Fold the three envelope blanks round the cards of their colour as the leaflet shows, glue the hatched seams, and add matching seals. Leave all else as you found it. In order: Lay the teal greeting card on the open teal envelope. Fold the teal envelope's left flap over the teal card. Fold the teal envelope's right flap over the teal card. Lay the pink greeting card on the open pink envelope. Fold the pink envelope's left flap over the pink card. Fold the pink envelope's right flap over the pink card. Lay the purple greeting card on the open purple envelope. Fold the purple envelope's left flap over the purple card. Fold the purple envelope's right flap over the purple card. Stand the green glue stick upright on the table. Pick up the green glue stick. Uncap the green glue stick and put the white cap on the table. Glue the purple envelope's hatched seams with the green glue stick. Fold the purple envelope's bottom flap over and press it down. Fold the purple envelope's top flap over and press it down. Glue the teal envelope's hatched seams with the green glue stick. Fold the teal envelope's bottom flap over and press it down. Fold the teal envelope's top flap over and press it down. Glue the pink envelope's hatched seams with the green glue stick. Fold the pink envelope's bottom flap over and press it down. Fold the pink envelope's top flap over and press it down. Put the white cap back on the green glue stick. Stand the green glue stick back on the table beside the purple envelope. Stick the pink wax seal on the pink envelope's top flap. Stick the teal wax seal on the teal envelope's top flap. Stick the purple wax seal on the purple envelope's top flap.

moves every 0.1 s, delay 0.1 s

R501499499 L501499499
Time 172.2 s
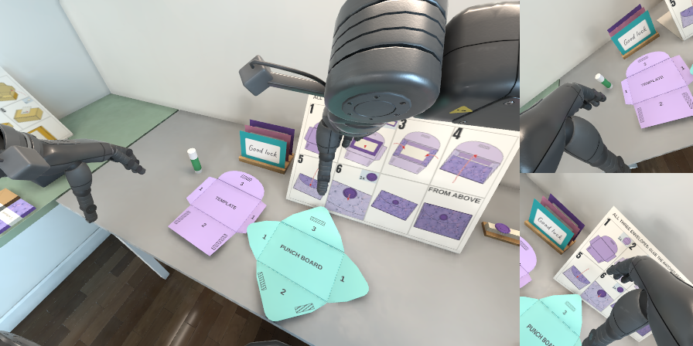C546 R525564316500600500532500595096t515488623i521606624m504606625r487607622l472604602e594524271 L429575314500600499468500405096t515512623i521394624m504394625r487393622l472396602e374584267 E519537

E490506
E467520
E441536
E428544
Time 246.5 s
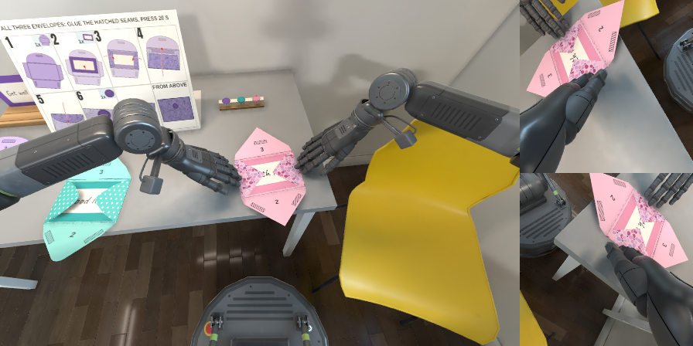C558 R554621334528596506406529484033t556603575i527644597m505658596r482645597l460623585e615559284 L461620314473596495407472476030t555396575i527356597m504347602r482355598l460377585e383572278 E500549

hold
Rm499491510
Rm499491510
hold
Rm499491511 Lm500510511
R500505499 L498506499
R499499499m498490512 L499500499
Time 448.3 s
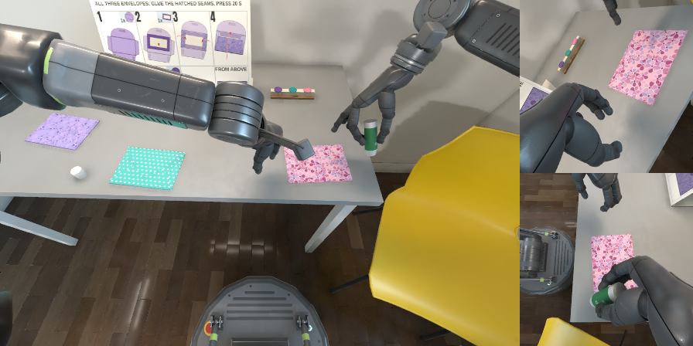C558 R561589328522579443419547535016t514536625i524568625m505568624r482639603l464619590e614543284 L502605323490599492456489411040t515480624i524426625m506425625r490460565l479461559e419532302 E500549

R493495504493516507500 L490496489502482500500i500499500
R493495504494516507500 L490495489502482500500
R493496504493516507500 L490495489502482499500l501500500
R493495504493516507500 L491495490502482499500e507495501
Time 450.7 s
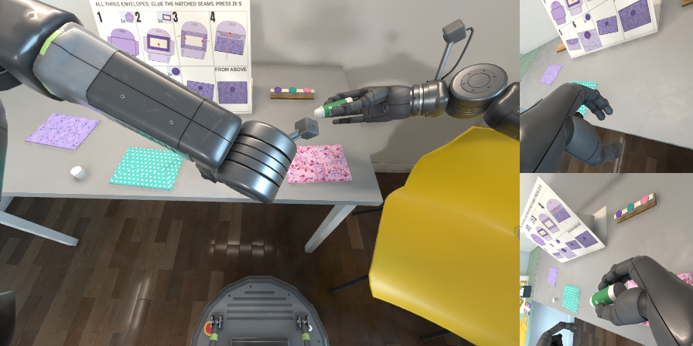C558 R539579339403512477487556582016t514536625i524568625m505568624r482639603l464619590e629553262 L486598307500600501561501420041t515481624i524425625m506425626r490460566l479461560e431523303 E500549

R491496500493516507500e502492495
R492496500494513506500
R495497500497507503500
R498498499499502501500
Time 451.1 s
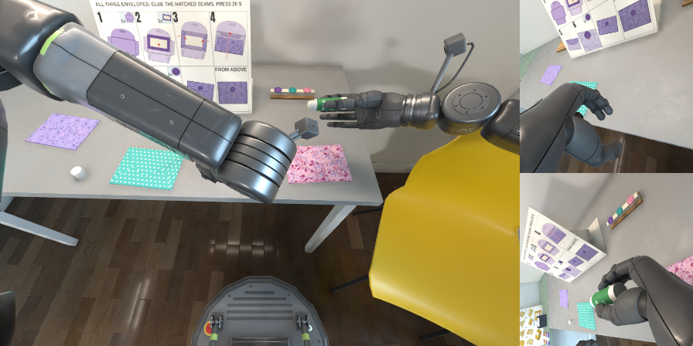C558 R536577340400500498499564577016t514536625i524568625m505568624r482639603l464619590e631550259 L486598307500600501561501420041t515481624i524425625m506425626r490460566l479461560e431523303 E500549

hold
R499499499
hold
hold
R499500499
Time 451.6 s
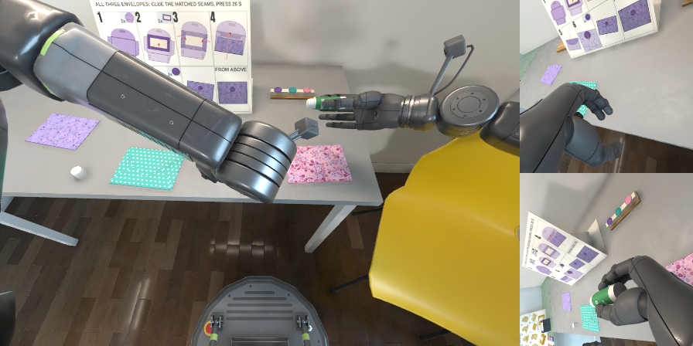C558 R536577340400499500500564576016t514536625i524568625m505568624r482639603l464619590e631550259 L486598307500600501561501420041t515481624i524425625m506425626r490460566l479461560e431523303 E500549

hold
hold
hold
B500501500
B500506499
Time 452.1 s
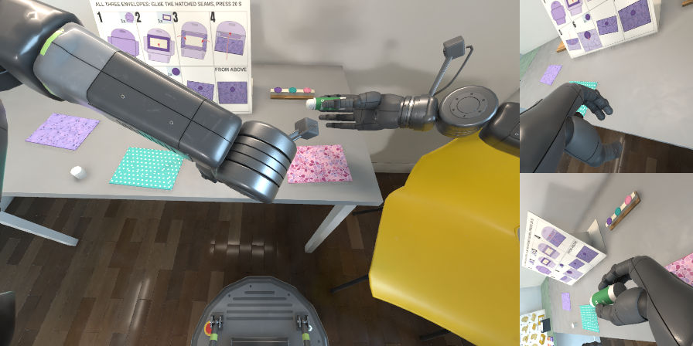C558 R536577340400499500500564576016t514536625i524568625m505568624r482639603l464619590e631550259 L486598307500600501561501420041t515481624i524425625m506425626r490460566l479461560e431523303 E500549

L499499499 B500515497
B501524495
B501532494
B501540492
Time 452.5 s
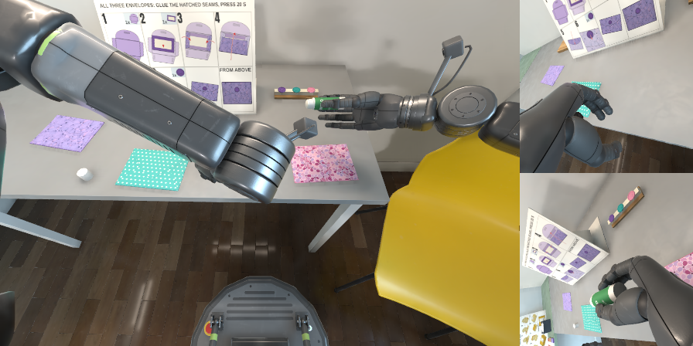C558 R535577340400499500499564576016t514536625i524568625m505568624r482639603l464619590e631550260 L486598307500600501561501420041t515481624i524425625m506425626r490460566l479461560e431523303 E500549

B501547490
B502553489
B502559488
R498499500 B502563488
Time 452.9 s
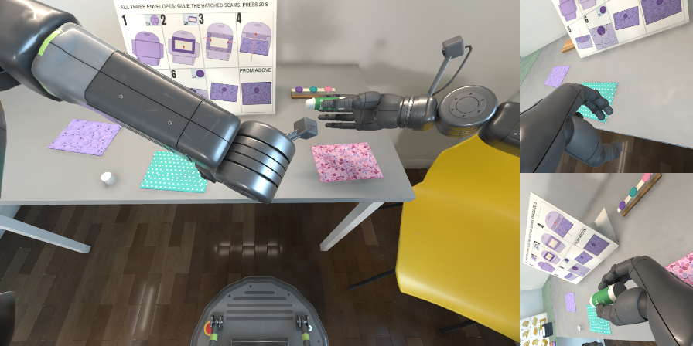C558 R535577340400499500499564577016t514536625i524568625m505568624r482639603l464619590e633550260 L486598307500600501561501420041t515481624i524425625m506425626r490460566l479461560e433523303 E500549

B502566487
B503569486
B503570486
B502571486
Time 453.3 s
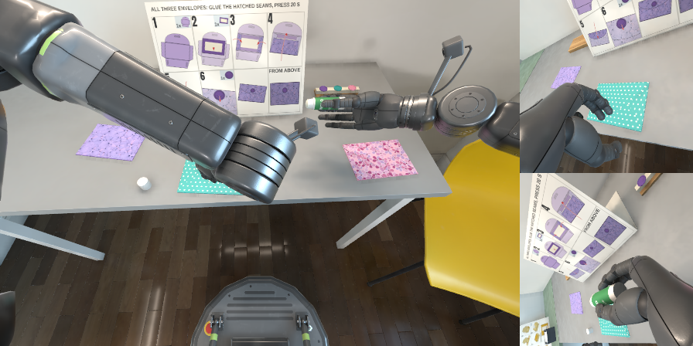C558 R535577341400499500500564577016t514536625i524568625m505568624r482639603l464619590e634550260 L486598307500600501561501420041t515481624i524425625m506425626r490460566l479461560e434523303 E500549

B502570486
B502568486
B502564487
B502560488
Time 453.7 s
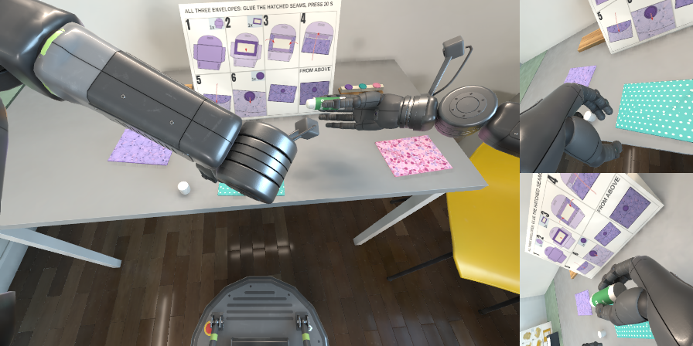C558 R536577340400499500500564576016t514536625i524568625m505568624r482639603l464619590e634550260 L487598307500600501561501420041t515481624i524425625m506425626r490460566l479461560e434523303 E500549

B502555489
B502550490
B501542491
B501536492
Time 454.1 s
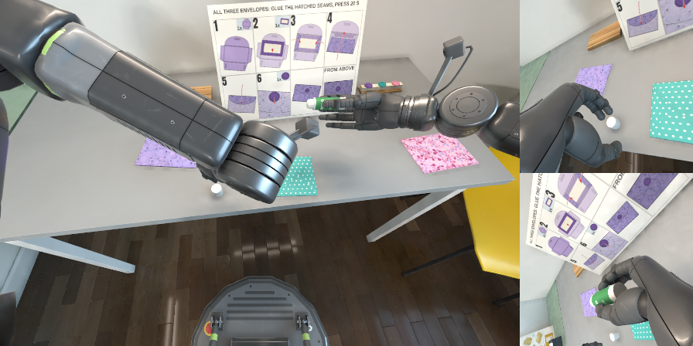C558 R536577340400499500500564576016t514536625i524568625m505568624r482639603l464619590e634550260 L487598307500600501561501420041t515481624i524425625m506425626r490460566l479461560e434523303 E500549

B501527494
B501518497
B500510498
hold
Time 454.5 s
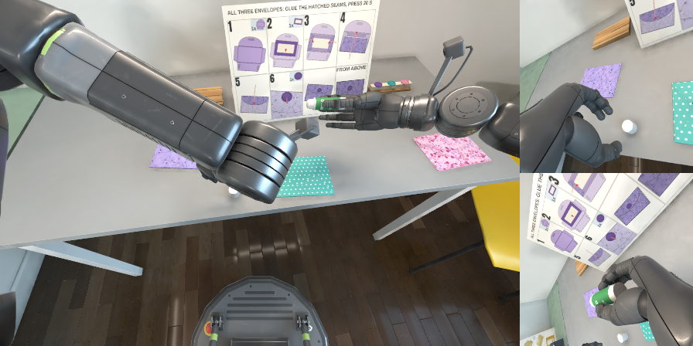C558 R536577340400500500500564576016t514536625i524568625m505568624r482639603l464619590e632550259 L487598307500600501560501420041t515481624i524425625m506425626r490460566l479461560e432523303 E500549

hold
hold
hold
hold
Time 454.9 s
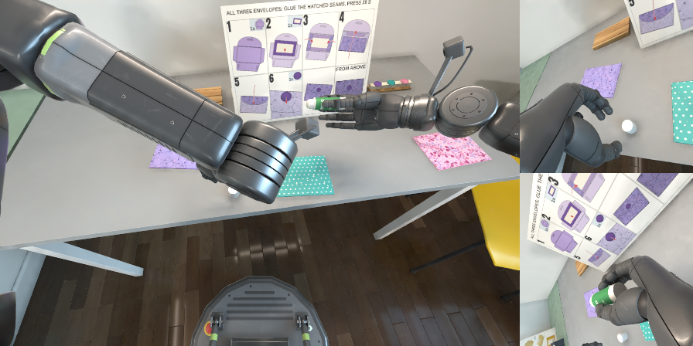C558 R536577340400499500499564576016t514536625i524568625m505568624r482639603l464619590e630550259 L487598307500600501561501420041t515481624i524425625m506425626r490460566l479461560e431523303 E500549

L496512503
L494525507
L493532509
L494529509499501499500
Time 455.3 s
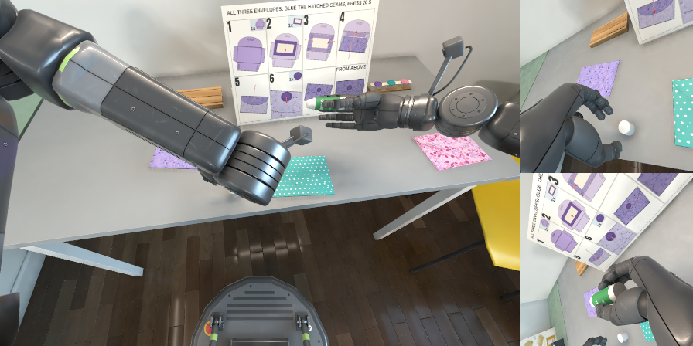C558 R536577340400499500500564576016t514536625i524568625m505568624r482639603l464619590e631550260 L485605309500600501561501420041t515481624i524425625m506425626r490460566l479461560e431526304 E500549

L496517505
L497505501500500500500
hold
hold
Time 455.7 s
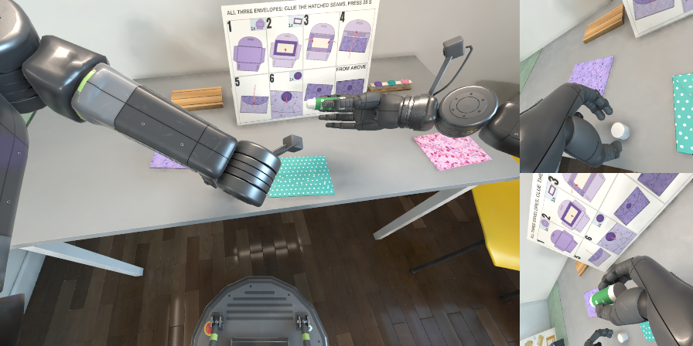C558 R536577340400499500500564576016t514536625i524568625m505568624r482639603l464619590e631550259 L484611311500600500560500420041t515481624i524425625m506425626r490460566l479461560e429532305 E500549

L518501503
L535503506501500500500e536505506
L533508506e535507505
L519513504e522510503
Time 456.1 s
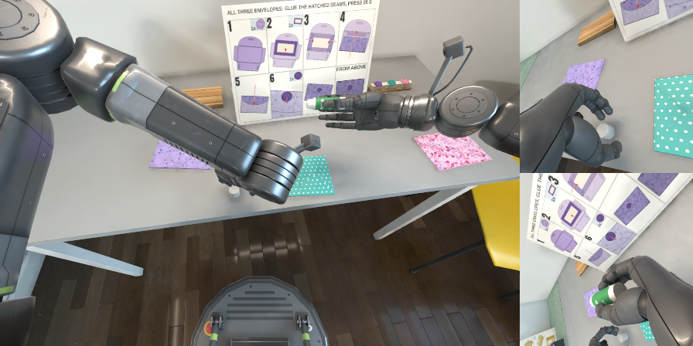C558 R536577340400499500500564576016t514536625i524568625m505568624r482639603l464619590e631550259 L493613313500600500560500420041t515481624i524425625m506425626r490460566l479461560e437533307 E500549

L507517502e509512503
L501516500e505511502
L499510499
hold
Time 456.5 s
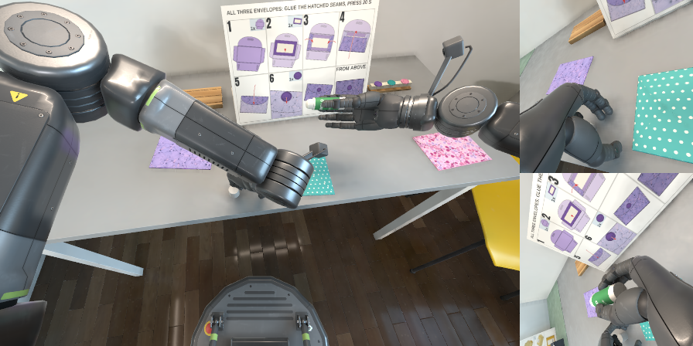C558 R535577340400499500500564576016t514536625i524568625m505568624r482639603l464619590e631550259 L497620314500600500560500420041t515481624i524425625m506425626r490460566l479461560e443537308 E500549

hold
hold
Lt500498500i500502500m500503499
Lt500495500i500504500m500506499
Li500504500m500505500
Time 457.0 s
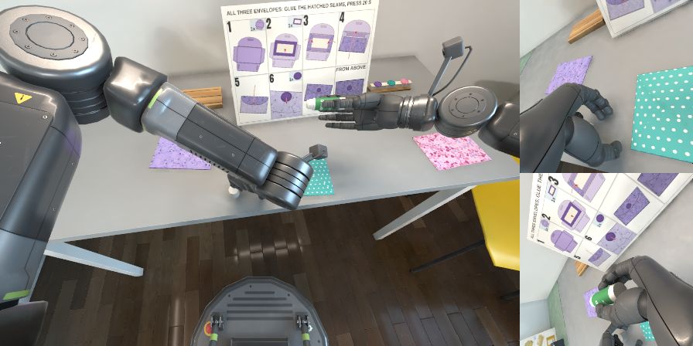C558 R535577340400499500500564576016t514536625i524568625m505568624r482639603l464619590e630550259 L497620314500600500560500420041t515481624i524425625m506425625r490460566l479461560e443538308 E500549

Lt500496500i500504500m500504500
Lt500497500i500504500m500504500
Lt500497500i500504500m500505500
Lt499497500i500504500
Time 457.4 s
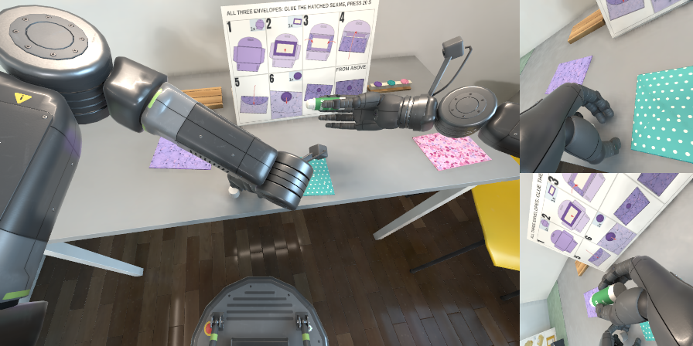C558 R535577340400499500500564576016t514536625i524568625m505568624r482639603l464619590e631550259 L497620314500600500560500420030t516476624i524431625m506432625r490460566l479461560e443538308 E500549

Lt499496500i500504500m500504500
Lt500496500i500504500m500505500
Lt500496500i500504500
Lt500496500i500504500m500505500
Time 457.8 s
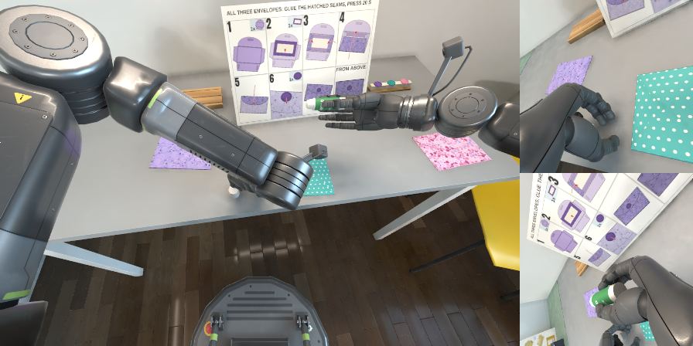C558 R535577340400499500500564576016t514536625i524568625m505568624r482639603l464619590e631550259 L497620314500600500560500420020t515472624i524435625m506437625r490460566l479461560e443538308 E500549

Lt500496500i500504500m500505500
Lt500496500i500504500m501505500
Lt500496500i500504500m501505500
Lt500496500i500505500m500505500
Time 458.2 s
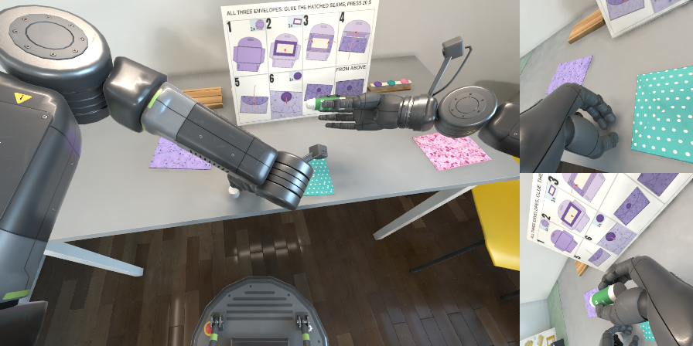C558 R535577340400499500500564576016t514536625i524568625m505568624r482639603l464619590e631550259 L497620314500600500560500420010t515467624i524440625m506443625r490460566l479461560e443538308 E500549

Lt500496500i500505500m500505500
Lt500496500i500505500
Lt500496500i500505500
Lt500496500
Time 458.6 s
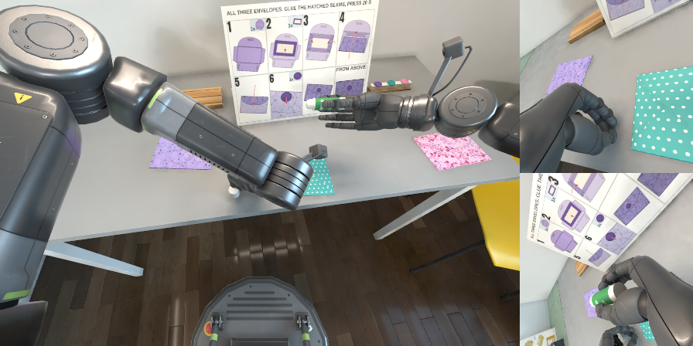C558 R535577340400499500500564576016t514536625i524568625m505568624r482639603l464619590e631550259 L497620314500600500560500420000t515462624i524446625m507449625r490460566l479461560e443538308 E500549

Lt500496500
Lt500496499i499503499m499503499r500500499l500500499
Lt501489496i498506498m499506497r500500497l500500498
Lt501488496i498507498l500500497
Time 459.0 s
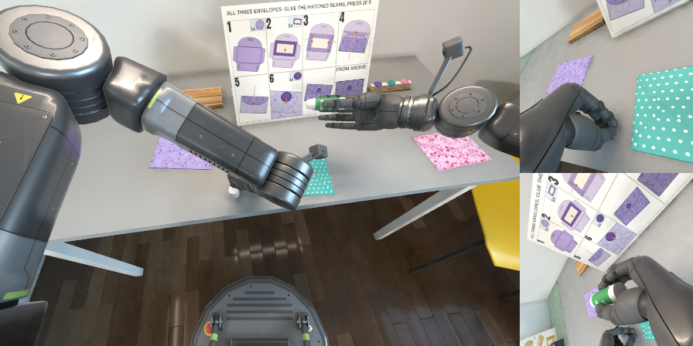C558 R535577340400499500500564576016t514536625i524568625m505568624r482639603l464619590e631550259 L497620314500600500560500420000t515459624i524449625m506450625r490460566l479461559e443538308 E500549

L499497499t500494498i499503499m500503499
L499488499t500501499i501497500m500495500l501500500
L498478499t500514500i502485501m500485500r500500502l500500501
L493477498500499500500t500522500i501477500m500480500l500500502
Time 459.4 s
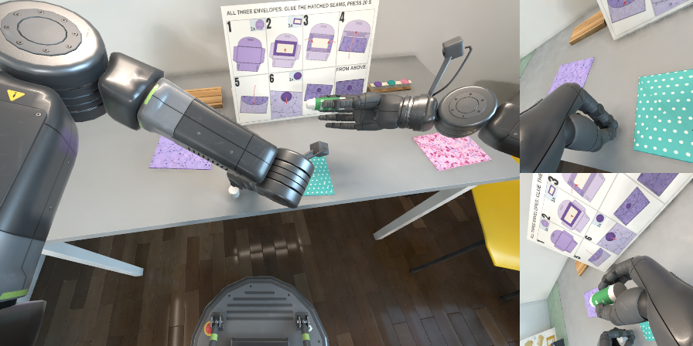C558 R535577340400499500499564576016t514536625i524568625m505568624r482639603l464619590e630550259 L497617314500600501560500420000t515460624i523451625m506449625r490460563l479461557e443537308 E500549

L487482497i501477500m500479501
L482491495i499485499r500500501
L479497494t500505500m500493500l500500501
L477500494500499500500e482496497
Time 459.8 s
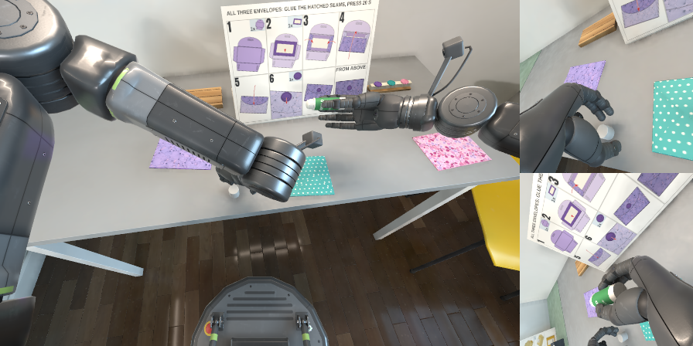C558 R535577340400499500500564576016t514536625i524568625m505568624r482639603l464619590e631550260 L491611312500600500561500420040t515480624i524426626m506426626r490460566l479461559e437532307 E500549

L479501495e484496497
L487500496
hold
hold
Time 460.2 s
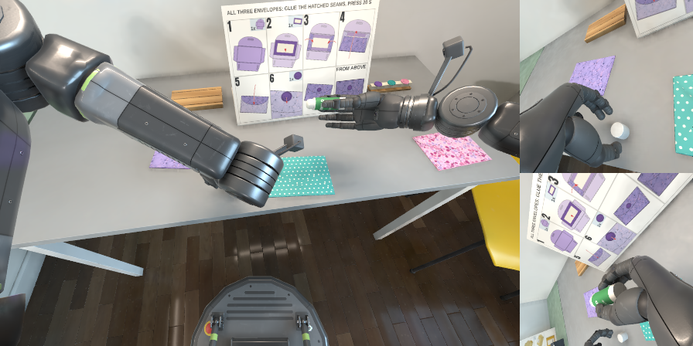C558 R536577340400499500500564576016t514536625i524568625m505568624r482639603l464619590e631550259 L484611311500600500561500421042t515482624i523425626m506425625r490460566l479461560e430531305 E500549

hold
hold
L499510500
L499521502499500500500
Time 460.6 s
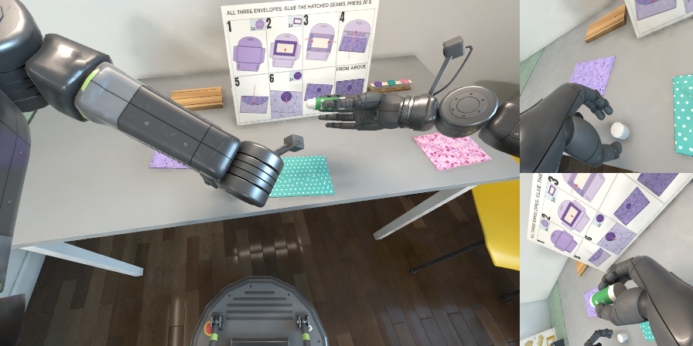C558 R536577340400499500500564576016t514536625i524568625m505568624r482639603l464619590e631550259 L484612311500600500561500421042t515482624i523425626m506425625r490460566l479461560e430531305 E500549

L499521501
L499515500
L499507499
L499502499
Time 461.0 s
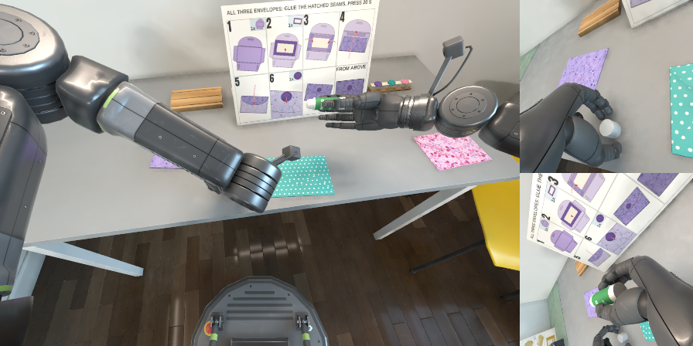C558 R536577340400499500500564576016t514536625i524568625m505568624r482639603l464619590e631550259 L484620312500600499561500421042t515482624i523424626m506425625r490460566l479461560e431537307 E500549

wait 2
Lt500496500i500503500m500503500
Lt500494500i500506500m500505500
hold
Lt500495500i500506500m500505500
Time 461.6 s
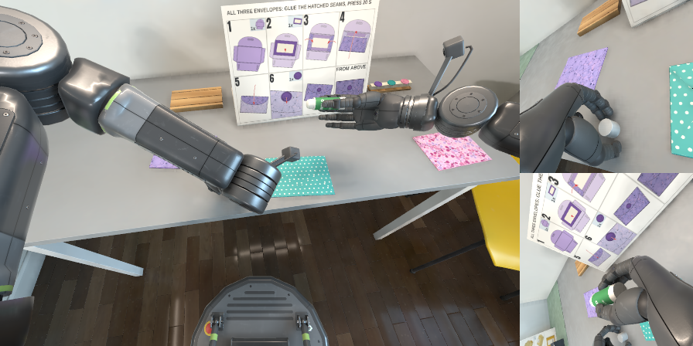C558 R536577340400499500500564576016t514536625i524568625m505568624r482639603l464619590e631550259 L484620312500600499561500421037t515479624i523427626m506427625r490460566l479461560e432537307 E500549

Lt500496500i500506500m500505500
Lt500496500i500506500m500505500
Lt500496500i500506500m500505500
Lt500496500i500506500m500505500
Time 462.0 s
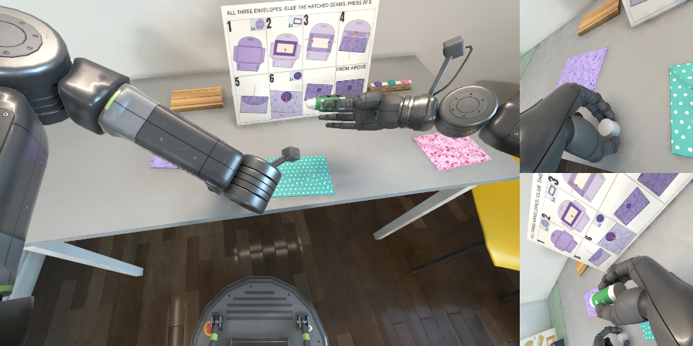C558 R536577340400499500500564576016t514536625i524568625m505568624r482639603l464619590e631550259 L484620312500600499561500421025t515474624i523435626m506433625r490460566l479461560e432537307 E500549

Lt500495500i500506500m500505500
Lt500499500i500502500m500501500
Lt501491497i499504498m500503498r500500499l500500499
Lt502483495i499507497m500506497r500500497l500500497
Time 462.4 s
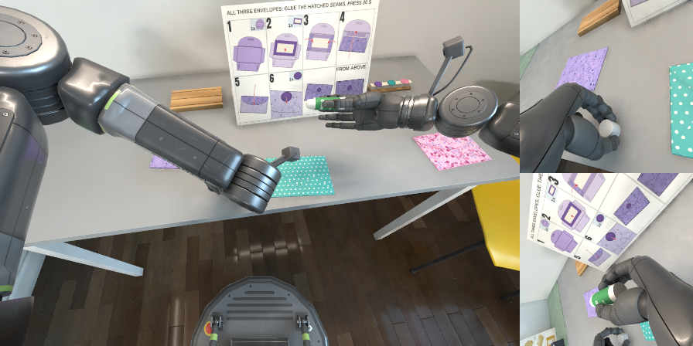C558 R536577340400499500500564576016t514536625i524568625m505568624r482639603l464619590e631550259 L484620312500600499561500421019t515472625i524439626m506437626r490460566l479461560e432537307 E500549

Lt502479493i498510496m500509496l501500497
Lr500500497
Li498511496m499510496r500500497l501499498
Ll501500498
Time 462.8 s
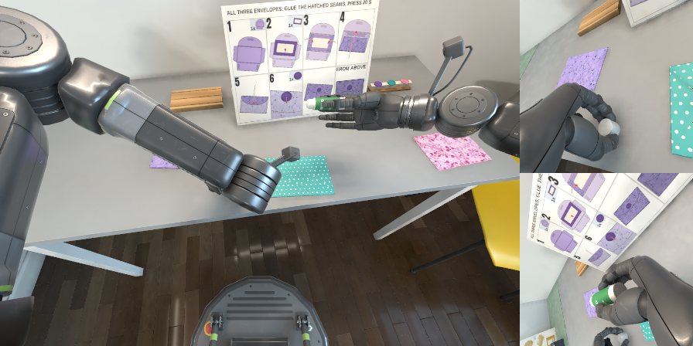C558 R536577340400499500500564576016t514536625i524568625m505568624r482639603l464619590e631550259 L484620312500600499561500421017t515470624i524439625m506437625r491460562l479461557e432537307 E500549

Lr500500497l500500498
L499495499500500499500r500500497l500500498
R496498499 L500477499500500498500e493484496
R493498498 L500459501500500495500r499499498l500499498e485472491
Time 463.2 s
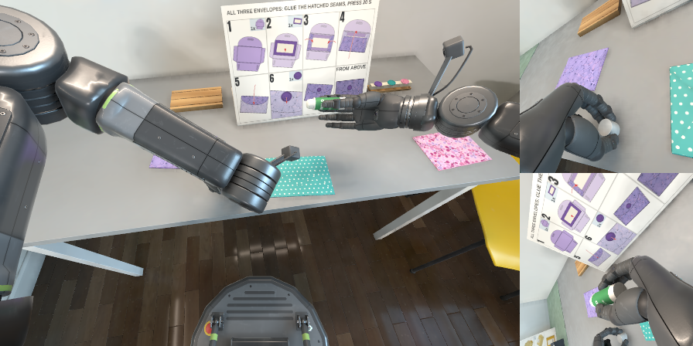C558 R535577340400499500500564576016t514536625i524568625m505568624r482639603l464619590e631550259 L484619311501600499561499421016t515470624i524439625m505438625r491460559l479460554e431537307 E500549

R491498498 L499461510500500490500e471477488
R491498498 L498473519500499485500e461494488
R491498499500500501500 L498482523500499482500r500499499l500499498e458502487
R491500499 L499486521499500481500
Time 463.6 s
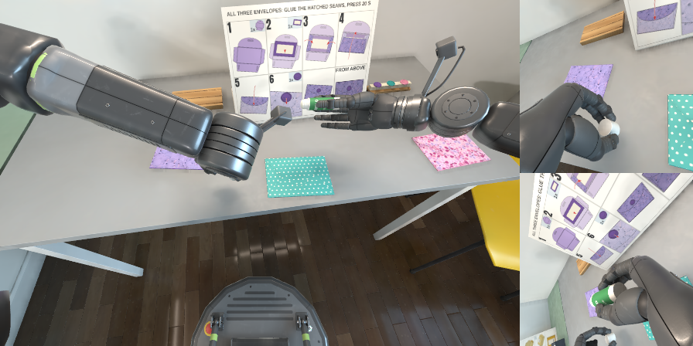C558 R532577340400499500499564576016t514536625i524568625m505568624r482639603l464619590e630549261 L485604317517598499561489422016t515470624i524439625m505438625r490459558l478459552e420529303 E500549

R491498499 L500486518500500481500
R492499497 L500488514500499481500r500499499
R492498498 L501487511500499481500
R491498498 L501488510500500481500
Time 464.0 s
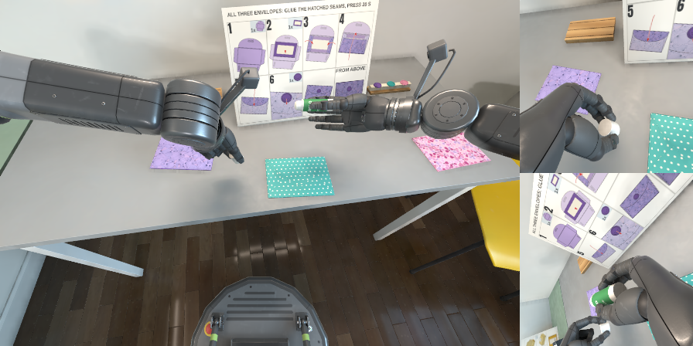C558 R529578340400498500499564576016t514536625i524568625m505568624r482639603l464619590e629549263 L486599325544590499556471422016t515470624i524439625m505438625r490458556l478459551e404533297 E500549

R491498498 L501488509500500481500
R492498499500499500500 L501488508500500481500
R492498499 L502488508500499481500e478510485
R492498498 L502489508500499481500
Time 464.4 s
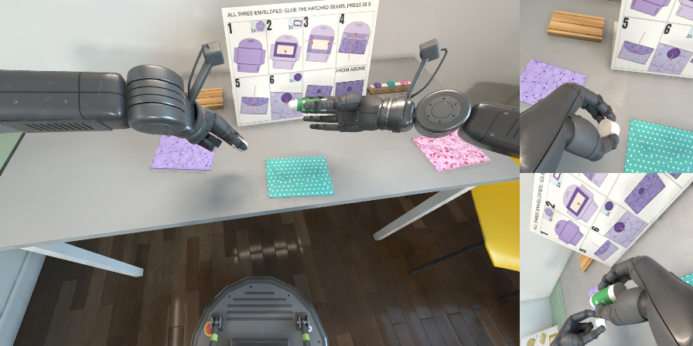C558 R526577340400498499498564576016t514536625i524568625m505568624r482639603l464619590e628548266 L488594329567574498546457422016t515470624i524439625m505438625r490458556l478459551e393539290 E500549

R492498498 L502488508500500481500
R492498498500500501500 L502488507500500481500
R491498499 L502489507500499482500
R491499499 L503489508500499481500
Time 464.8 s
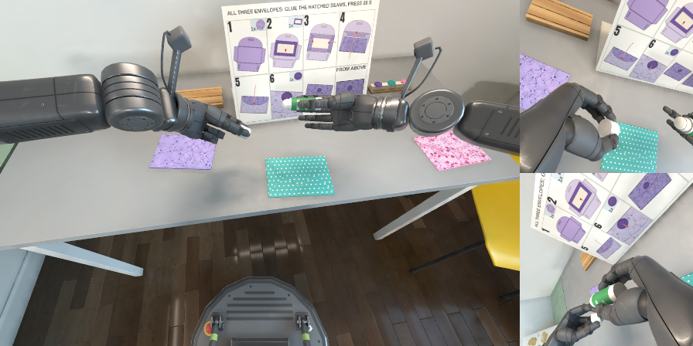C558 R522576339400497499498565576016t514536625i524568625m505568624r482639603l464619590e627546268 L490588333585552499533445423016t515470624i524439625m505438625r490458556l478459551e386544284 E500549

R492499498 L503489508500500481500
R492498498501500500500 L503489507500500481500
R492498498 L503488507500499481500
R492498498 L504489508499499481500e495510495
